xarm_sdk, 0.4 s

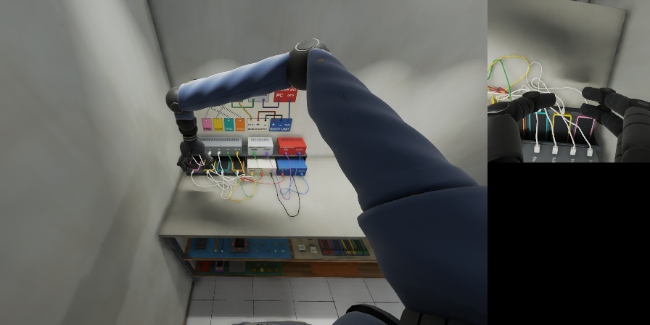R 781 125 197, 1 2 -100, 10 99 2, 40, tips 0 -32 159, 15 30 161, -15 30 160. Base. Camera 143 -16 758, 75 -11 -65, -15 -99 0
arm.set_servo_cartesian([781.0, 124.6, 197.5, 179.0, 0.5, 174.3])
arm.set_gripper_position(223)
arm.move_thumb(0.0, -32.0, 158.7)
arm.move_index(15.2, 30.3, 160.5)
arm.move_middle(-15.2, 30.4, 160.2)
base.move(0.0, 0.0, 0.0)

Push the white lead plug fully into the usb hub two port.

arm.set_servo_cartesian([680.6, 104.9, 179.9, 180.2, 0.0, 174.8])
arm.move_thumb(0.0, -32.1, 158.2)
arm.move_index(15.2, 30.4, 160.5)
arm.move_middle(-15.2, 29.7, 160.2)
base.move(0.0, -0.1, 0.0)
